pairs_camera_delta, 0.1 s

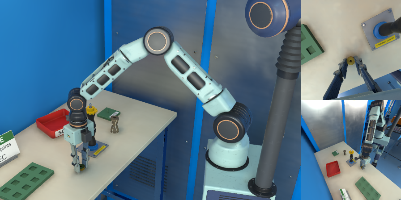R -263 244 1569, -4 88 48, 65 -35 68, 27. Base. Camera 1865, 4 -87 -49

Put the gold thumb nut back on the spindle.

position x=+1 y=-11 z=-5 rotation rx=+0.0 ry=+0.0 rz=+0.1 grip=-5 | base forward=+0 left=+0 turn_left=+0.0
